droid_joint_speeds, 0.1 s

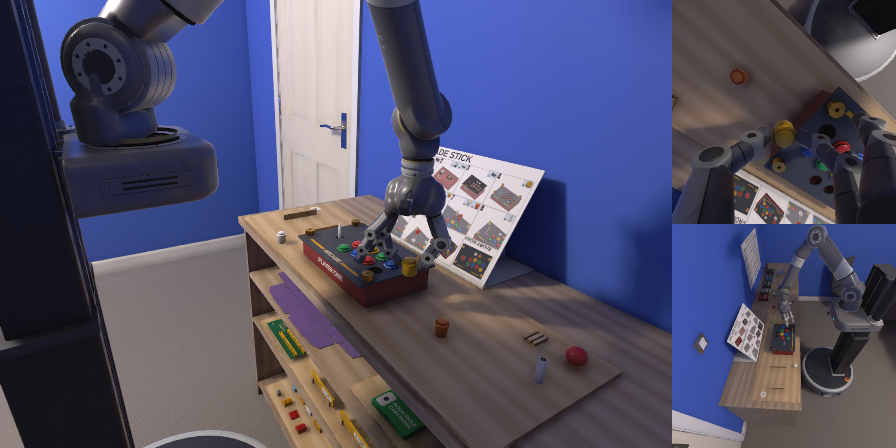R joints 32 42 15 116 -32 28 -128, 508 -150 120, 0 0 -100, -55 83 0, 28, tips 0 -26 175, 30 97 175, 0 25 178, -30 97 176. Torso joints 870. Base. Camera -5 -688 477, 49 79 -36, 85 -53 1

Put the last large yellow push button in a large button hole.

[-0.42, -0.16, -0.08, 0.38, -0.10, -0.25, 0.36, 0.91, 0.000, 0.000, 0.000, 0.000, 0.000, 0.000, 0.000, 0.000, 0.000, 0.000, 0.000, 0.000, 0.000, 0.000, 0.000, 0.00]
